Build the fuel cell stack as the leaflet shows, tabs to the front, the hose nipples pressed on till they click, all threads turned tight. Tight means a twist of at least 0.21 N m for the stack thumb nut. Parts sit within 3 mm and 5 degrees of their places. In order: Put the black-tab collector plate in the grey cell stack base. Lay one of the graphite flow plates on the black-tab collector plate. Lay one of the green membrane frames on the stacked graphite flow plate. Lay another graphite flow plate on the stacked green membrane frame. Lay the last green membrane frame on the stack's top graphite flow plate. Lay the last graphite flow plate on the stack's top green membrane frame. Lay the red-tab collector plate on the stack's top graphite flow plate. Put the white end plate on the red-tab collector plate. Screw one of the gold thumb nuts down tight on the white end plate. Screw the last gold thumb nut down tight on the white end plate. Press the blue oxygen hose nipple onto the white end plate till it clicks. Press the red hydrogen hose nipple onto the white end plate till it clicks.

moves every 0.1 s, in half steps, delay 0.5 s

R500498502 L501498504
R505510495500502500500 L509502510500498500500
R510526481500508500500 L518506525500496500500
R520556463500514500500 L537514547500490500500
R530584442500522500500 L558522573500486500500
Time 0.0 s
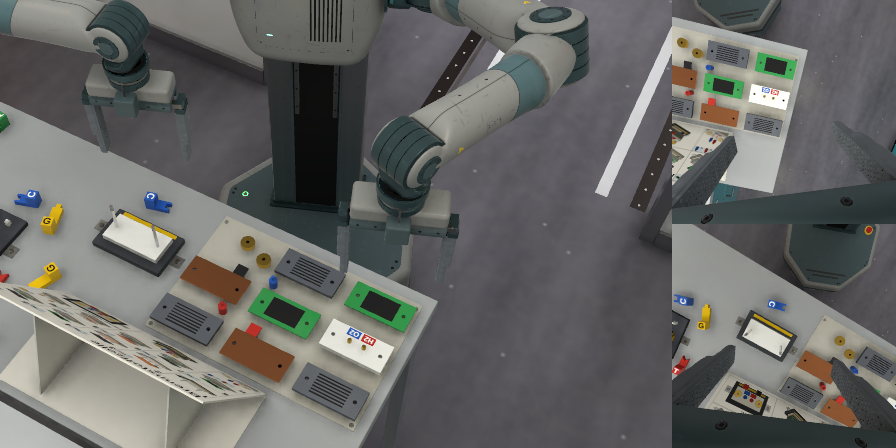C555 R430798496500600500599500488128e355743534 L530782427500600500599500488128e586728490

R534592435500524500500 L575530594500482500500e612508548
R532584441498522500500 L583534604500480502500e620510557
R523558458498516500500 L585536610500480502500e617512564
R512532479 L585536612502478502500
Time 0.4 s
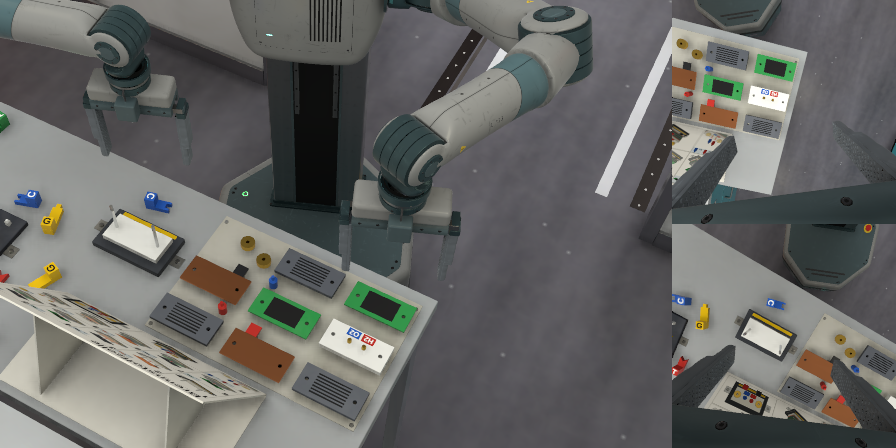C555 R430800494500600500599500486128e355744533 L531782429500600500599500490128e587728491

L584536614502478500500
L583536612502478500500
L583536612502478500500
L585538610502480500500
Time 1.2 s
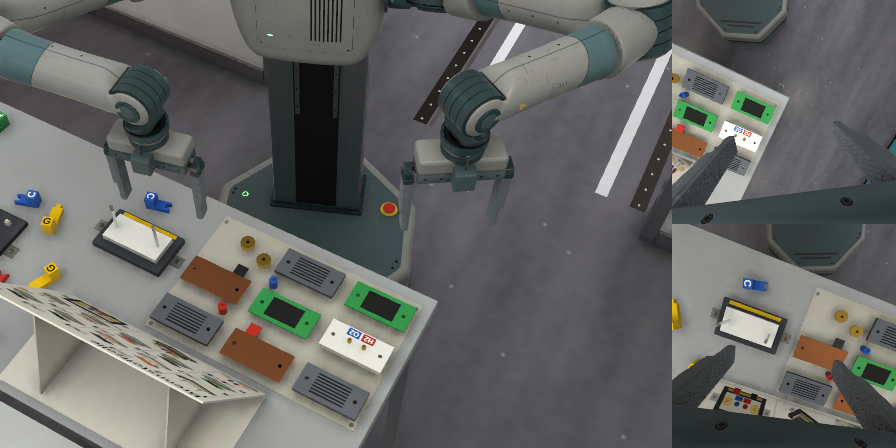C555 R436816483500600500596500472128e361752523 L555793460500600499599500511128e622732509

L537516553502490500500
L519508529
hold
hold
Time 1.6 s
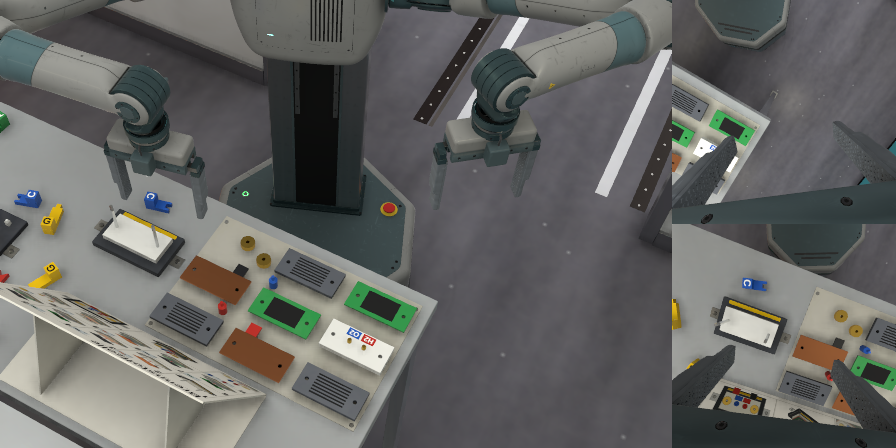C555 R436816482500600500596500472128e361752523 L569799476500600499598500522128e637738522

hold
hold
hold
hold
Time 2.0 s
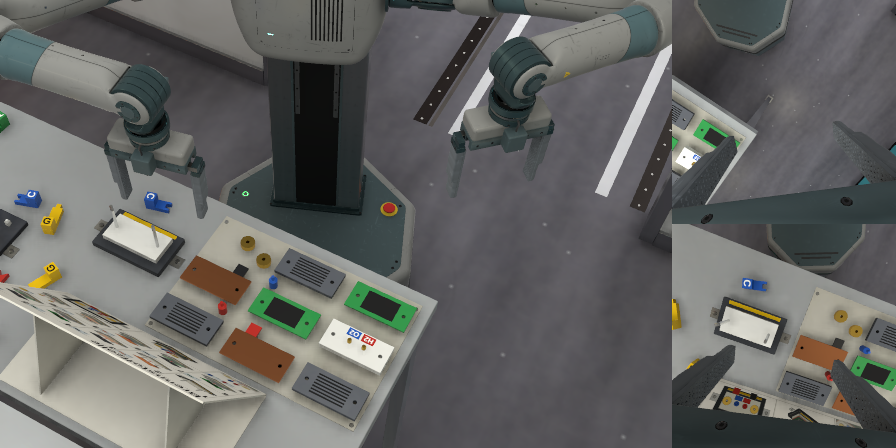C555 R436816483500600500596500472128e361752523 L575802485500600500596500528128e646744531

R499496504 L499496504
hold
hold
L498496502
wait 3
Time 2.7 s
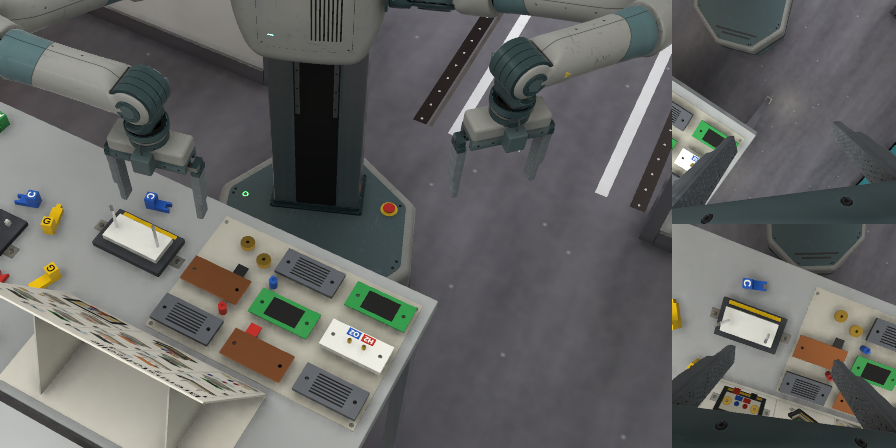C555 R436816483500600500596500472128e361752523 L575802485500600500596500528128e646744531

B501504498
B504514492
B508528483
B512542475
B515553470
L508502500 B517560467
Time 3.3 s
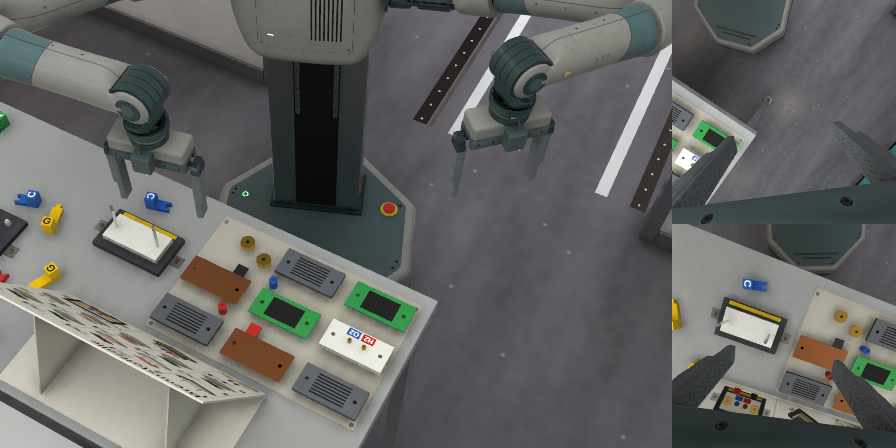C555 R436816483500600500596500472128e362752523 L575802485500600500596500527128e646744531

B518562465
B517559465
B516554467
B513545473
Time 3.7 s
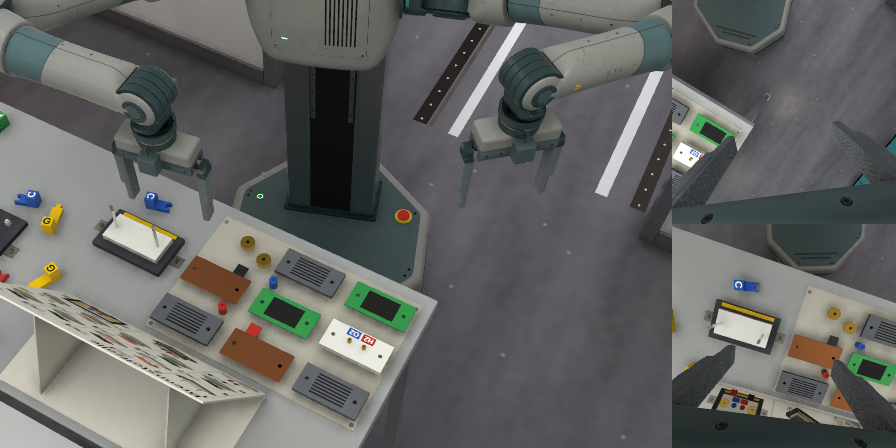C555 R441816481500600500594500467128e367752525 L579801476500600500597500522128e652744521

B510533480
B505519489
hold
hold
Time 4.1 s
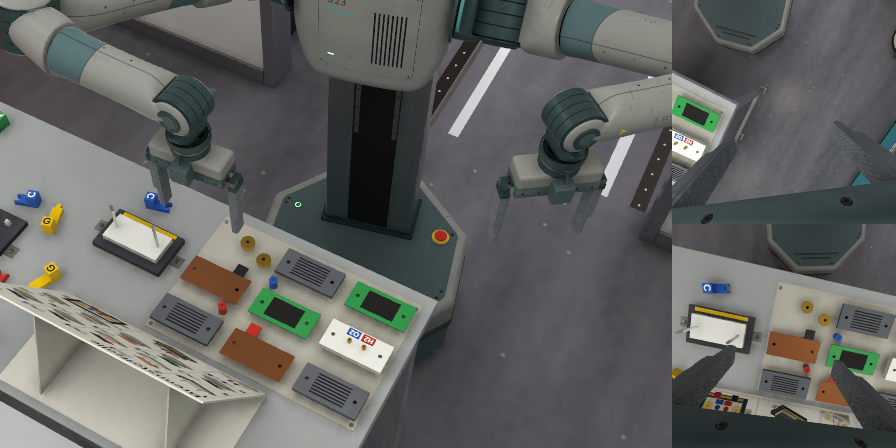C555 R454816477500600500591500458128e384752528 L591802458500600500599500513128e666744496

hold
hold
hold
hold
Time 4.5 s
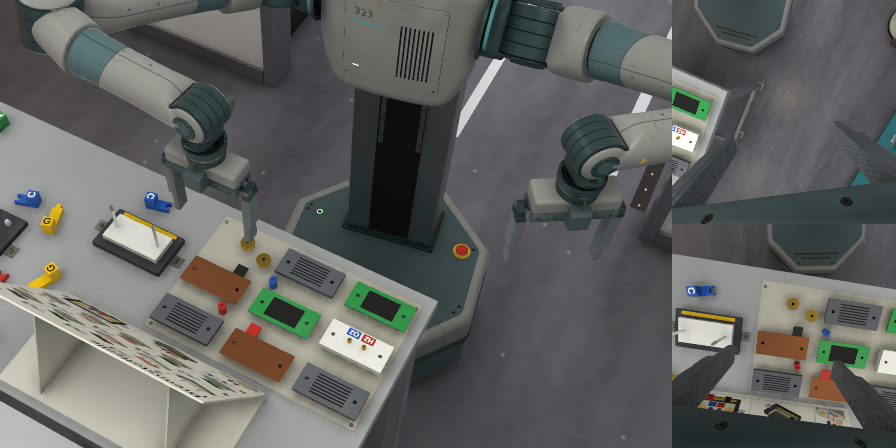C555 R459816474500600500588500453128e393752529 L595802448500600500600500508128e673744480

hold
hold
hold
hold
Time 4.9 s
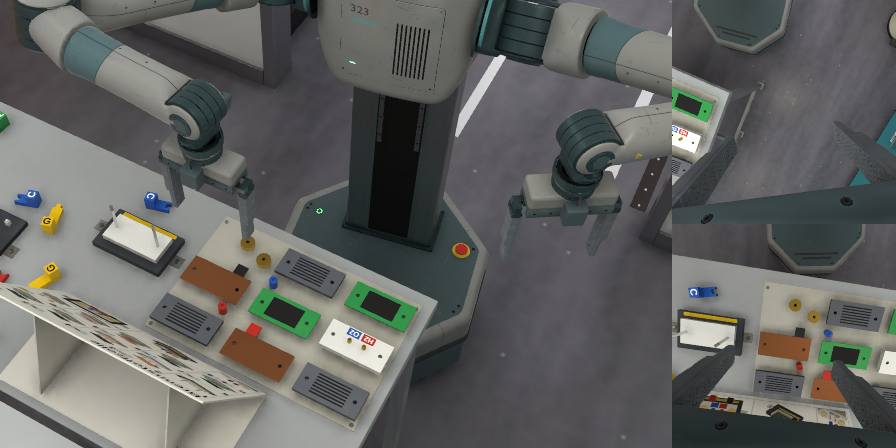C555 R458816475500600500588500453128e393752529 L594802449500600500600500508128e673744481

hold
hold
R497516499
R495540494
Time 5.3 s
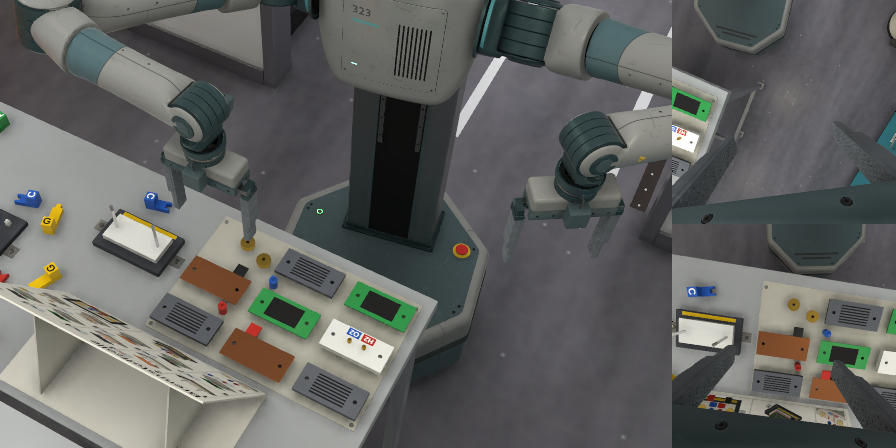C555 R458816475500600500588500453128e393752529 L595802449500600500600500508128e673744480

R491576484
R489606476
R488626474e501568482
R489632476e502568484
R491614484
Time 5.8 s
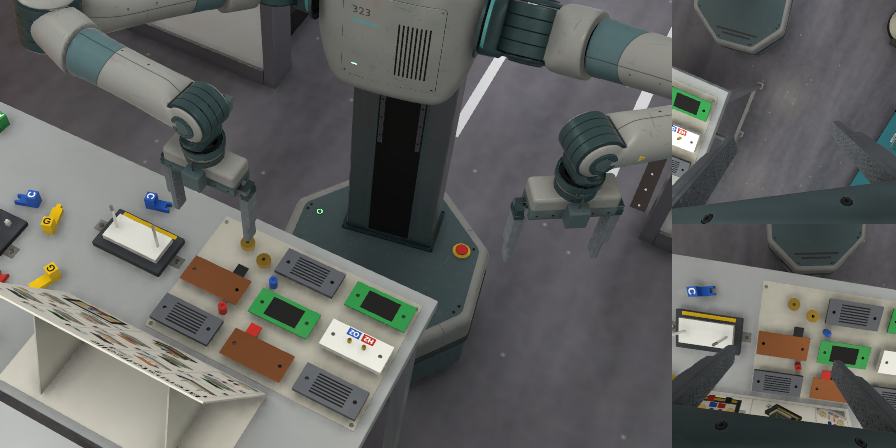C555 R458817474500600500588500453128e393752529 L595802449500600500600500508128e673744480

R494588492
R497552499
hold
hold
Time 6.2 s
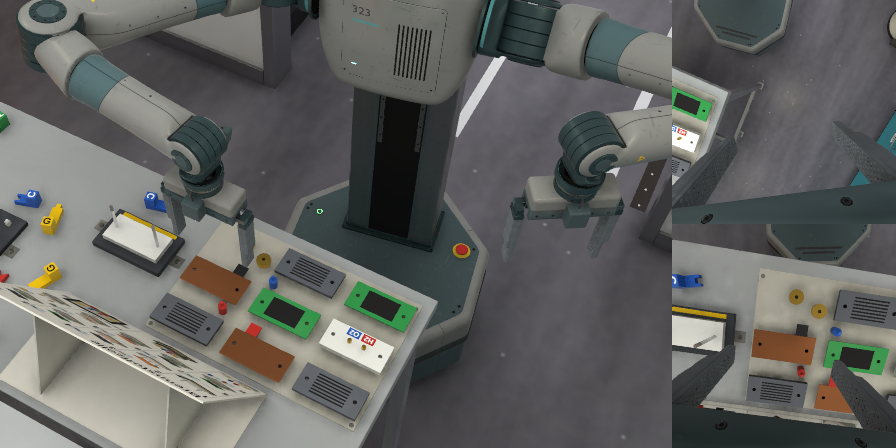C555 R457833470500600501588500453128e393760527 L595802449500600500600500508128e673744480

hold
hold
R498516501
R498532501
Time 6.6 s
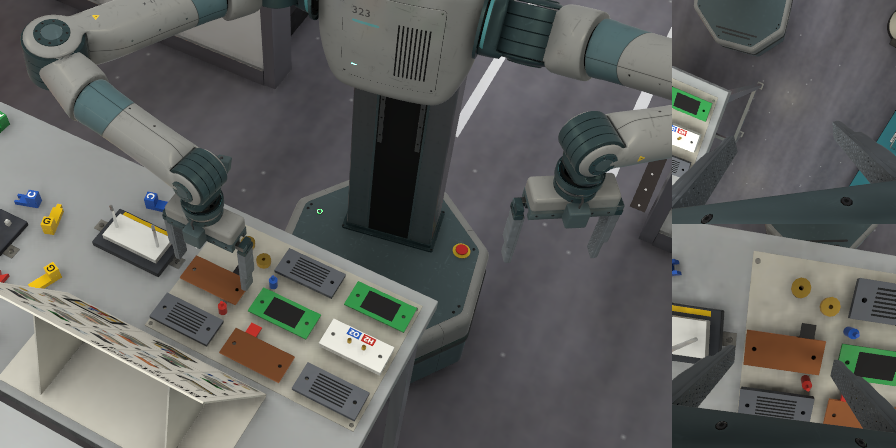C555 R456847469500600500588500453128e393768525 L595802449500600500600500508128e673744481

R499546503
R499546503
R501532502
hold
hold
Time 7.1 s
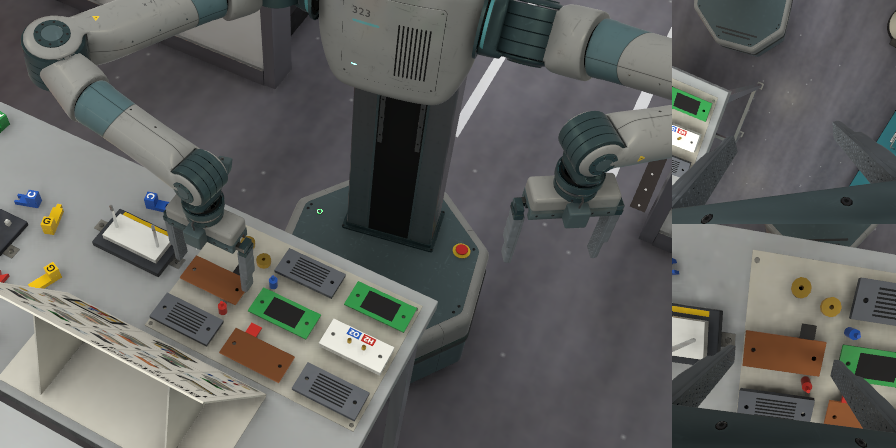C555 R456848469500600500588500453128e393769525 L595802449500600500600500508128e673744480

R499500503500500500487
hold
hold
hold
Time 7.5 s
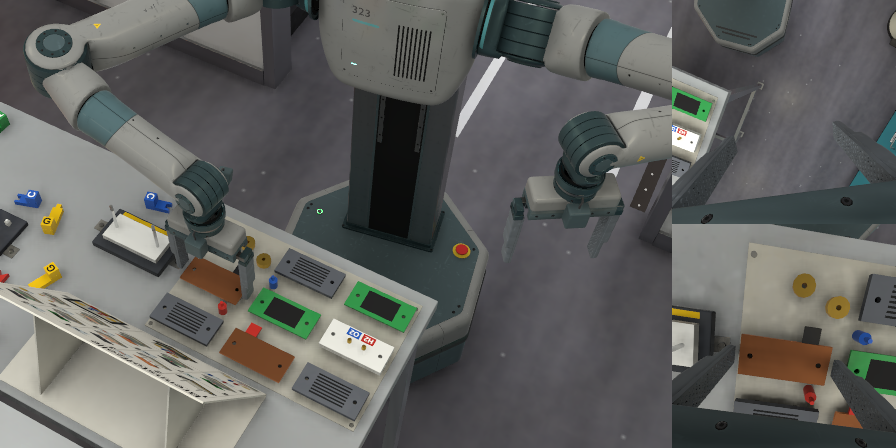C555 R456855469500600500588500453128e393773525 L595802449500600500600500508128e673744480

hold
R499500503500500500495
hold
hold
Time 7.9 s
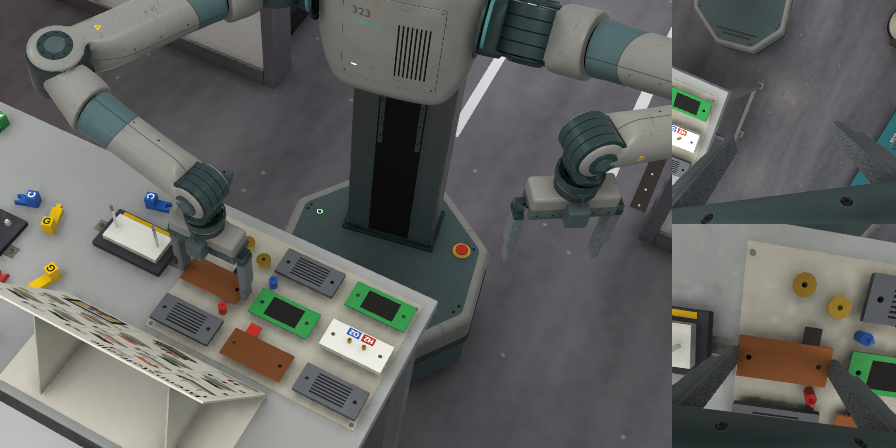C555 R456856469500600500588500453119e393774525 L595802449500600500600500508128e673744480

hold
R499480503
R501456502
R501416502
R497386503
R478374514e485434529
R455382527e474438549
R422416546e457458579
R397452560e447482601
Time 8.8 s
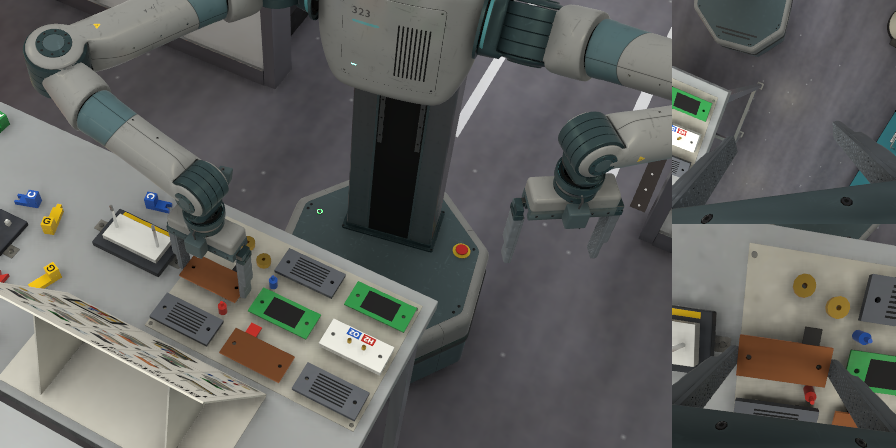C555 R456853469500600500588500453119e393773525 L595802449500600500600500508128e673744480

R380482570
R373496573
R373500573
R378502571
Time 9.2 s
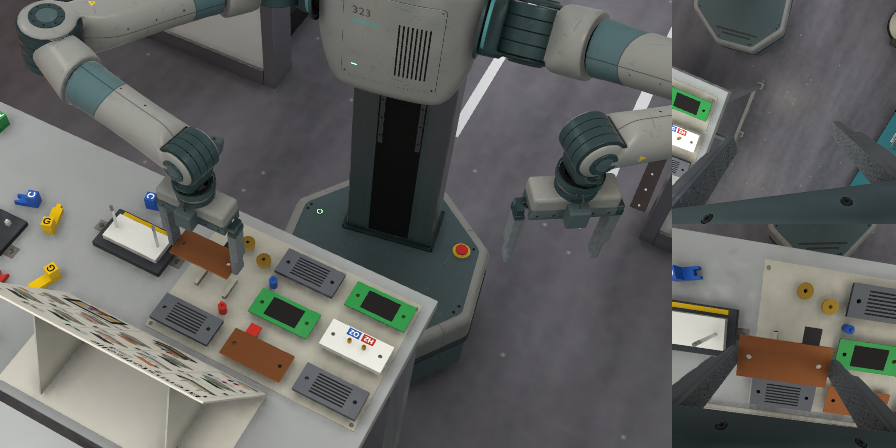C555 R452835471500600500589500453119e391764529 L595802449500600500600500508128e673744481

R405512556
R433520541
R464520523
hold
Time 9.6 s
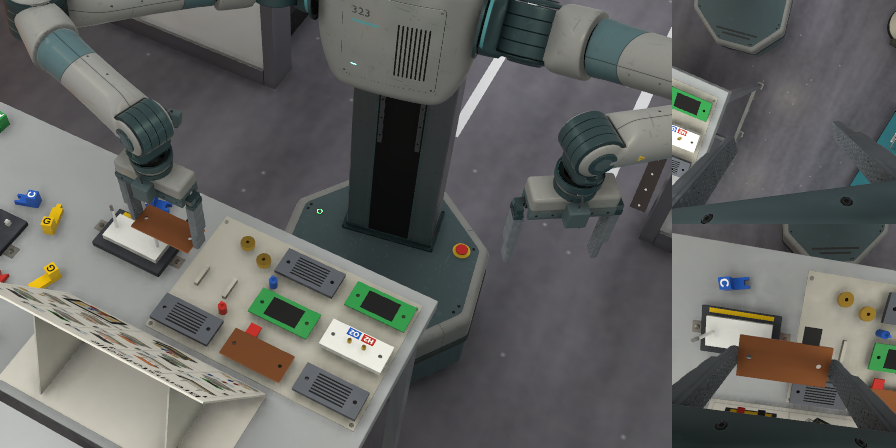C555 R433831481500600500589500453119e383762546 L595802449500600500600500508128e673744481

hold
hold
hold
hold
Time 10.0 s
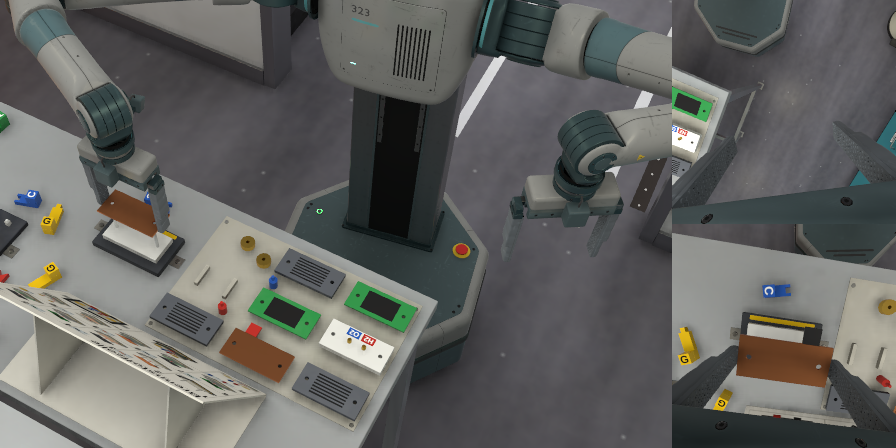C555 R419833490500600500589500453119e377766563 L594802449500600500600500508128e673744481

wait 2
R503498503
R503500503
R503504503e501494497
R503506503
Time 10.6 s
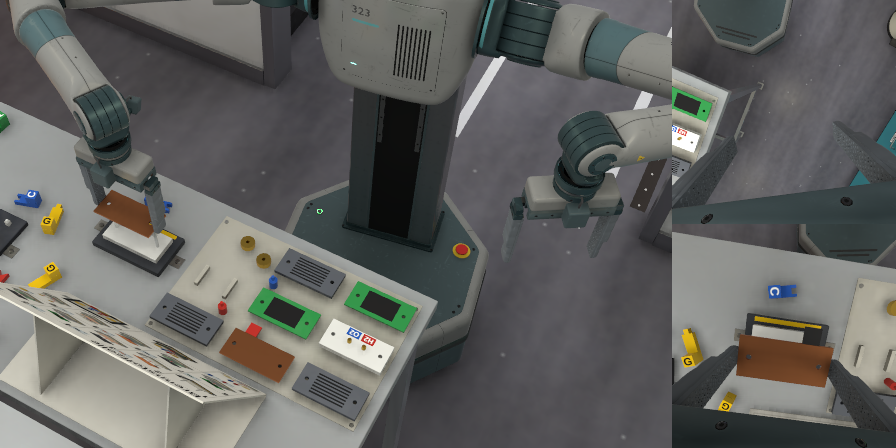C555 R417835490500600500588500453119e377767565 L595802449500600500600500508128e673744480

R503508501
R501510502
R501512502
R499514503
R502514504
R501514502
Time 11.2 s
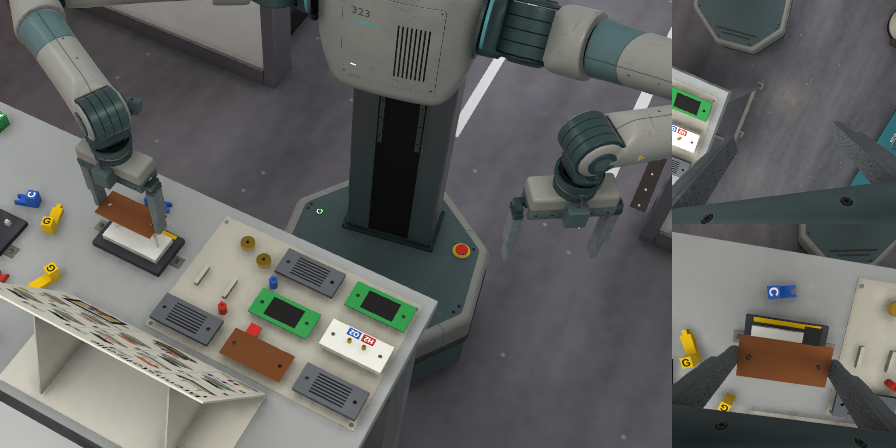C555 R418836490500600500588500453119e377766565 L595802449500600500600500508128e673744480

R501512502
R501512502
R501512502
R501512502
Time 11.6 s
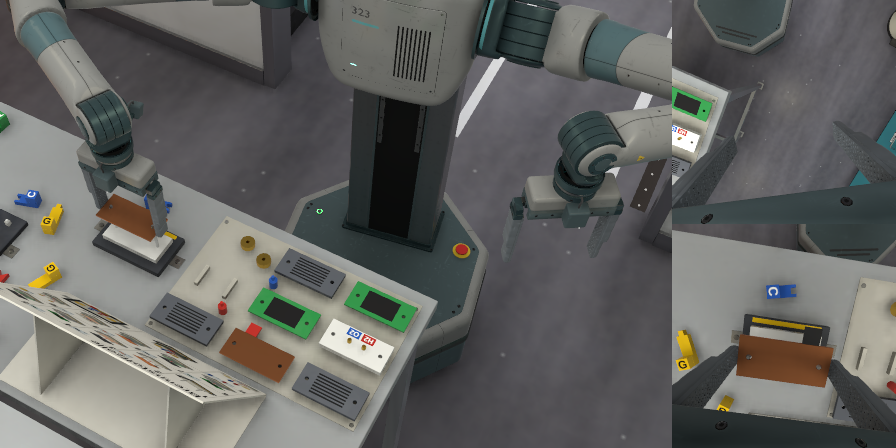C555 R418838490500600500588500453119e377767565 L595802449500600500600500508128e673744481

R501512502
R501512502
R501512502
R501512502
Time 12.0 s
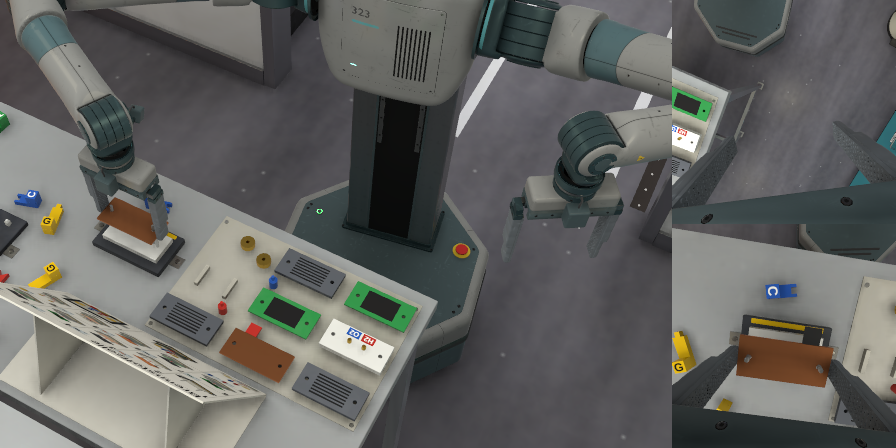C555 R418841490500600500588500453119e377768565 L595802449500600500600500508128e673744480

R501512502
R501512502
R501512502
R501512502
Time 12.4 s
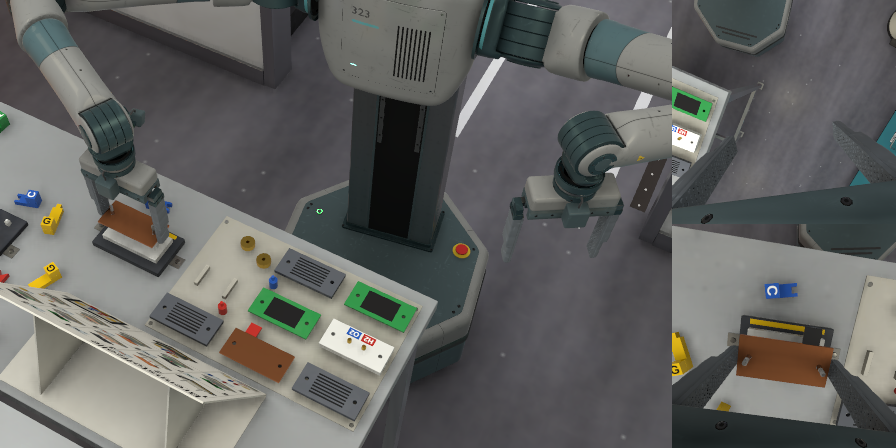C555 R418843490500600500588500453119e377769565 L595802449500600500600500508128e673744480

R501512502
R501514502
R501514502
R501512502
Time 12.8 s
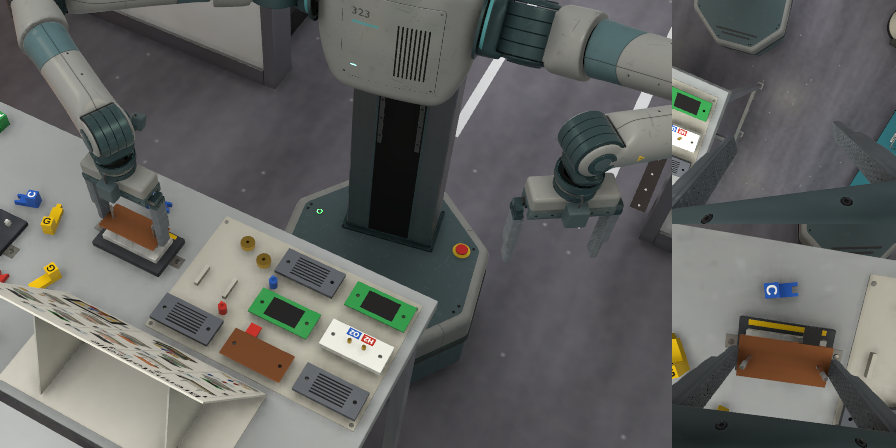C555 R418846490500600500588500453119e377770564 L595802449500600500600500508128e673744480

R501512502
R501512502
R501512502
R501512502
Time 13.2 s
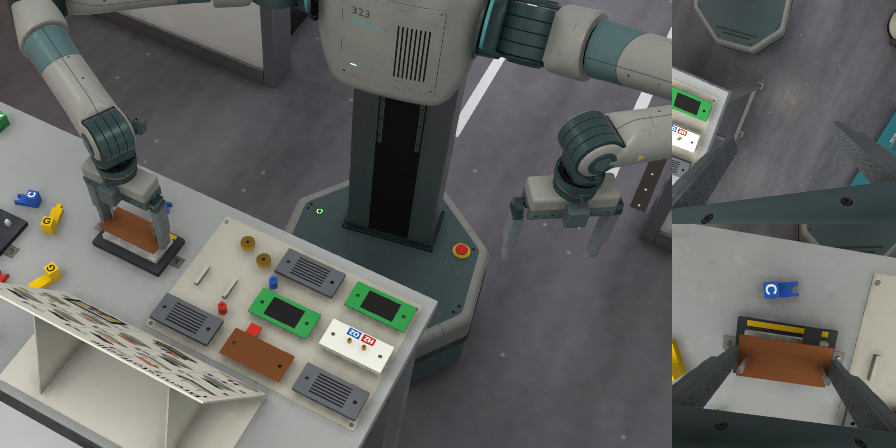C555 R418848490500600500588500453119e377771564 L595802449500600500600500508128e673744481

R501510502
R501506502
R501502502
R501500502498500501510
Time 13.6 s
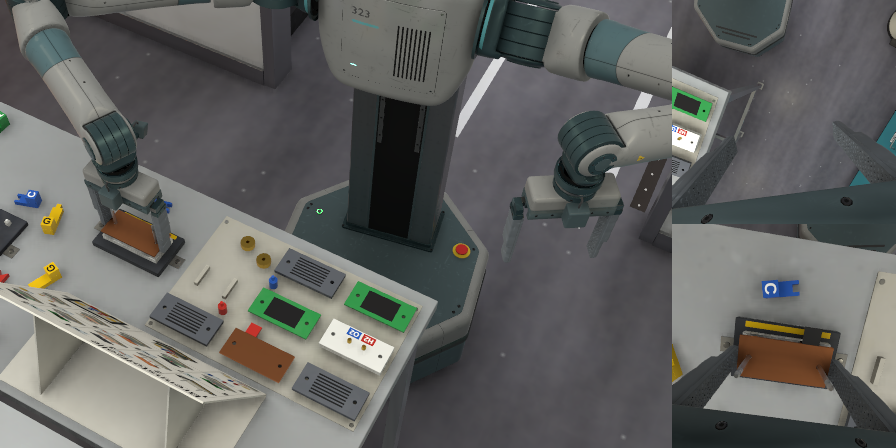C555 R418851490500600500588500453119e377772564 L595802449500600500600500508128e673744480

hold
hold
hold
hold
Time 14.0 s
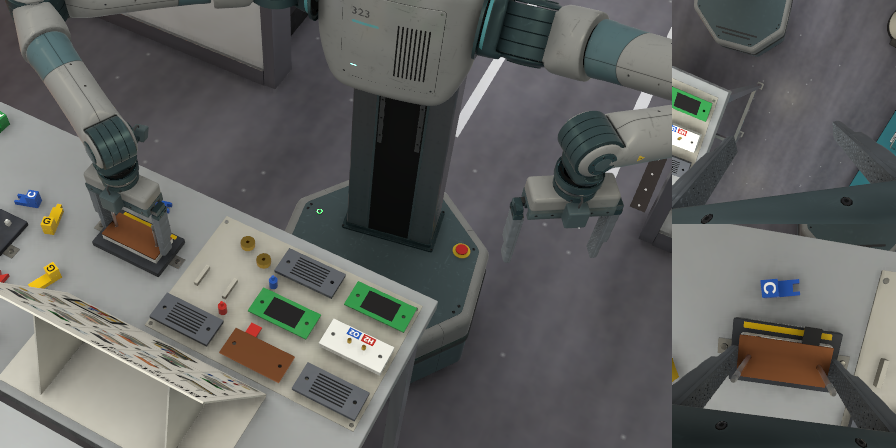C555 R418853490500600500588500453119e377773564 L595802449500600500600500508128e673744480

hold
R501480502
R501456502
R501418502e502466499
R504392498e503456497
R517386479e509450472
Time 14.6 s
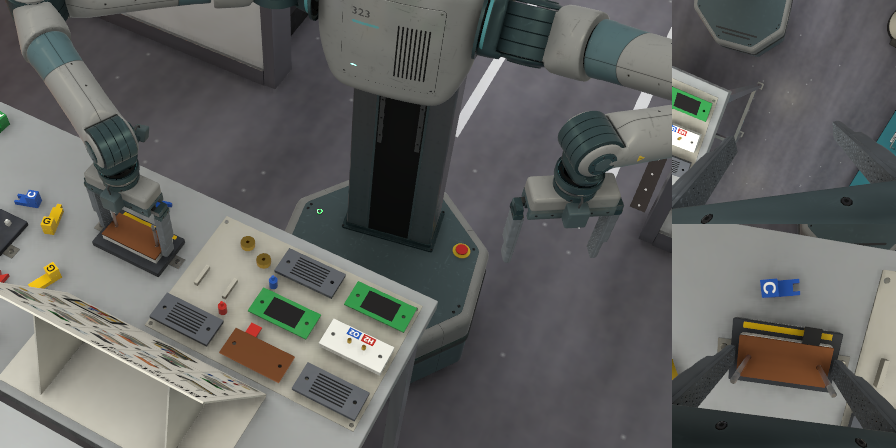C555 R418853490500600500588500453128e377773564 L595802449500600500600500508128e673744480

R532404455
R550438422
R566470398
R575494385
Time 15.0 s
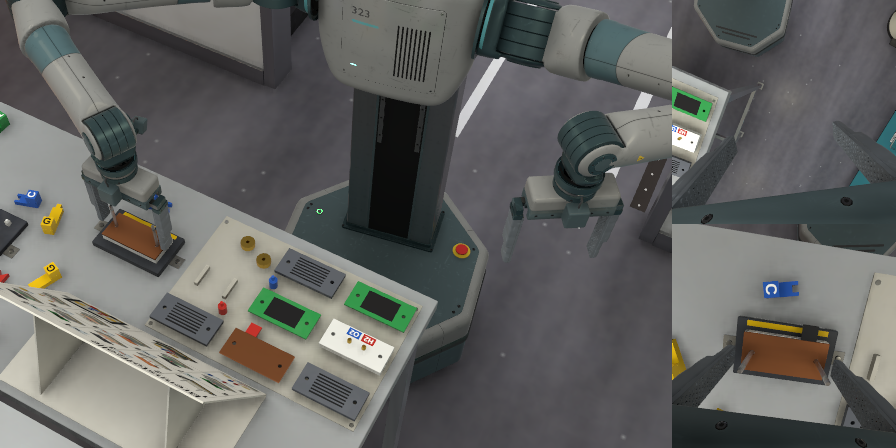C555 R418846490500600500588500453128e377771565 L595802449500600500600500508128e673744480

R578506381
R578520381
R575534385e566510378
R570554393e566522389
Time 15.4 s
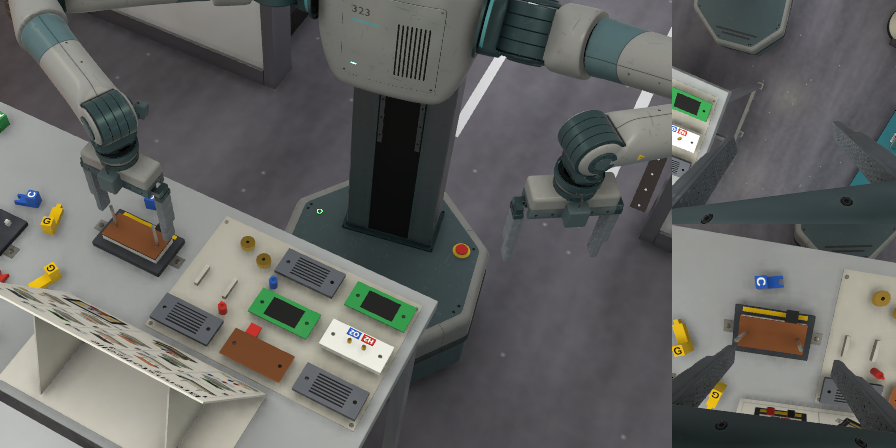C555 R422831483500600500588500453128e378764558 L595802449500600500600500508128e673744480

R560570405e565530400
R542576433
R524568461
R509546485
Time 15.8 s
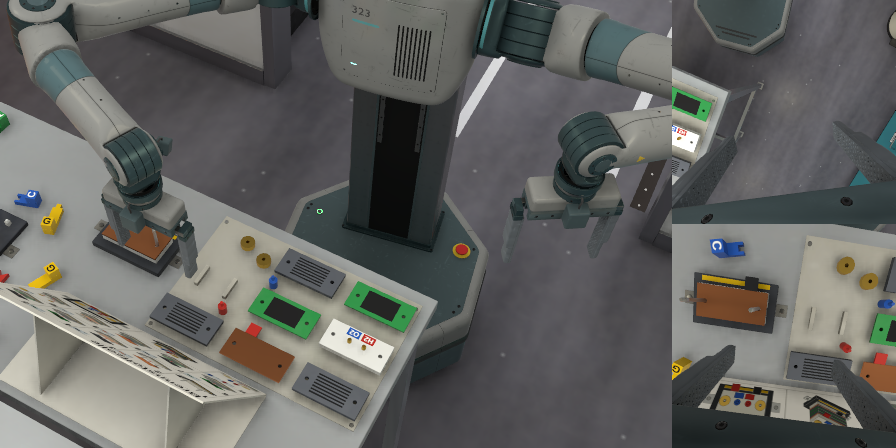C555 R434833463500600501588501453128e387763537 L595802449500600500600500508128e673744480

R503524497
hold
hold
hold
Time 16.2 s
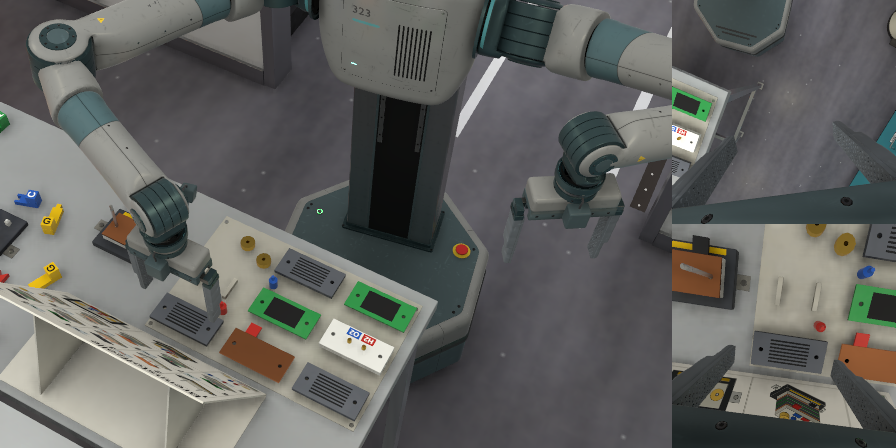C555 R444843449500600501588501453128e397767521 L595802449500600500600500508128e673744480

R499498503
R497506503
R498522505
R498536505
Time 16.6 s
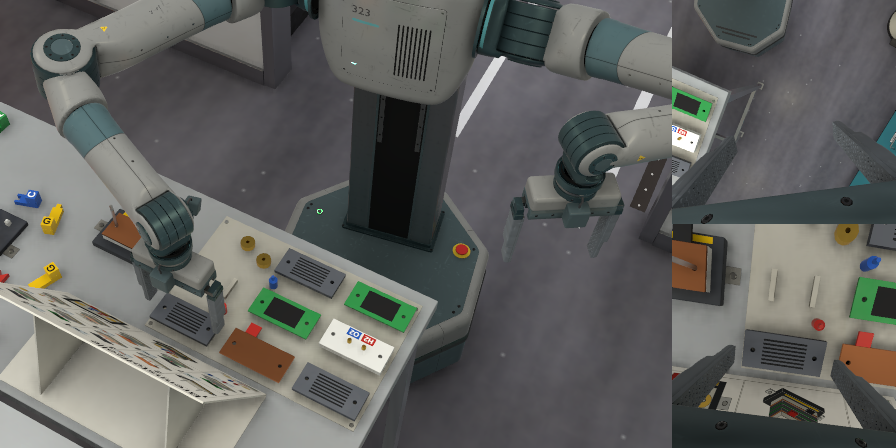C555 R445848448500600500588500453128e398770518 L595802449500600500600500508128e673744481

R500544504
R499540503
hold
hold
hold
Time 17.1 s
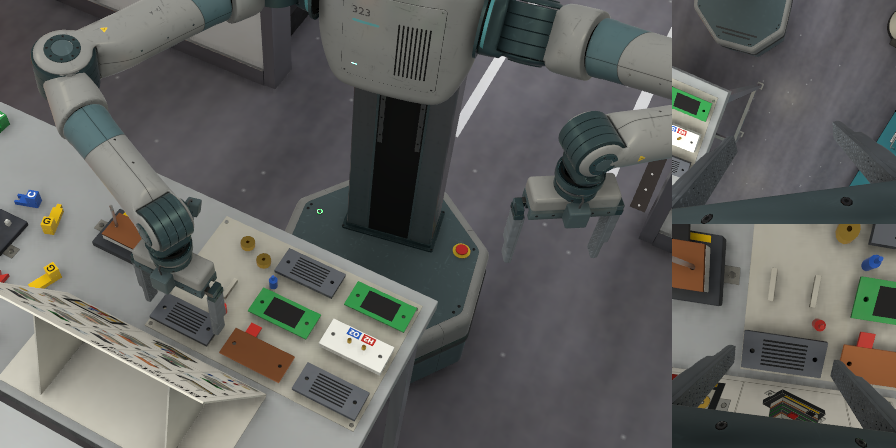C555 R445850448500600500588500453128e398770519 L595802449500600500600500508128e673744481

R499500503500500500487
hold
hold
hold
